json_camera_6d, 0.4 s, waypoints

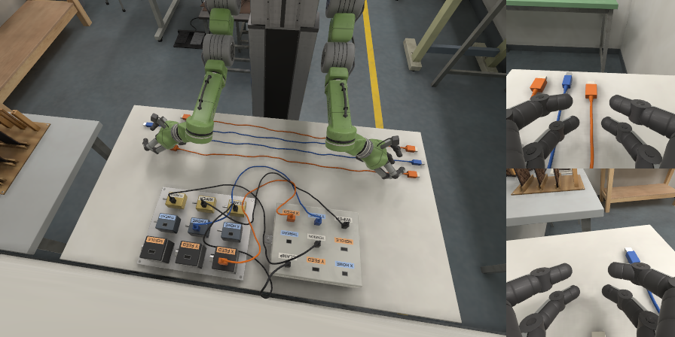R -364 -110 864, -81 3 58, 28 -85 44, 35, tips 18 -26 131, 18 26 131, -18 21 146, -18 -21 146. L 470 -11 785, 87 31 37, -12 88 -46, 36, tips 18 26 130, 18 -26 131, -18 -21 147, -18 21 146. Base. Camera 1580, -3 -46 -89
{"right": {"position": [-0.364, -0.110, 0.864], "rotation": [-0.507, -0.520, -0.688, 0.282, -0.854, 0.437], "gripper": 0.035, "thumb": [0.018, -0.026, 0.131], "index": [0.018, 0.026, 0.131], "middle": [-0.018, 0.021, 0.146], "ring": [-0.018, -0.021, 0.146]}, "left": {"position": [0.470, -0.011, 0.785], "rotation": [0.472, -0.355, -0.807, -0.120, 0.881, -0.458], "gripper": 0.036, "thumb": [0.018, 0.026, 0.130], "index": [0.018, -0.026, 0.131], "middle": [-0.018, -0.021, 0.147], "ring": [-0.018, 0.021, 0.146]}, "base": [0.000, 0.000, 0.000]}

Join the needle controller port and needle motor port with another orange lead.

{"right": {"position": [-0.356, -0.111, 0.860], "rotation": [-0.498, -0.521, -0.693, 0.282, -0.854, 0.438], "gripper": 0.036, "thumb": [0.018, -0.026, 0.131], "index": [0.018, 0.026, 0.131], "middle": [-0.018, 0.022, 0.146], "ring": [-0.018, -0.022, 0.146]}, "left": {"position": [0.478, -0.009, 0.788], "rotation": [0.481, -0.352, -0.803, -0.120, 0.881, -0.458], "gripper": 0.036, "thumb": [0.018, 0.026, 0.131], "index": [0.018, -0.026, 0.131], "middle": [-0.018, -0.021, 0.147], "ring": [-0.018, 0.022, 0.147]}, "base": [0.000, 0.066, 0.002]}
